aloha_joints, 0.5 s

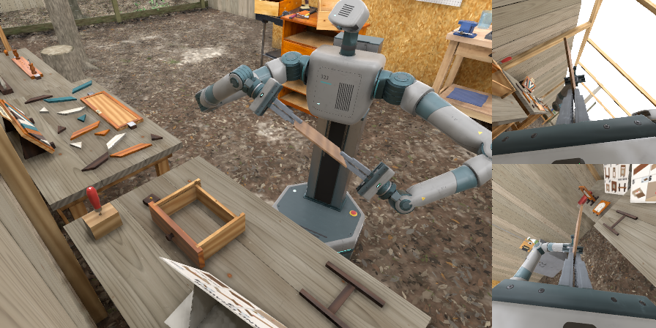R joints 71 39 -44 117 -76 61 48, 544 -6 360, 8 92 -39, 47 -38 -80, 5. L joints 77 62 -107 110 42 61 97, 528 162 268, 11 -87 48, -47 38 79, 5. Torso joints 661. Base. Camera 1430 322 911, -67 -40 -62, -51 86 0
[1.340, 1.090, -1.875, 1.921, 0.738, 1.072, 1.689, 0.04, 1.232, 0.680, -0.765, 2.046, -1.325, 1.058, 0.843, 0.04, 0.661, 0.000, 0.000, 0.000]

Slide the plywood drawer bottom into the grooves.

[1.340, 1.092, -1.875, 1.923, 0.738, 1.069, 1.687, 0.00, 1.229, 0.680, -0.764, 2.048, -1.327, 1.055, 0.837, 0.23, 0.662, 0.000, 0.000, 0.000]
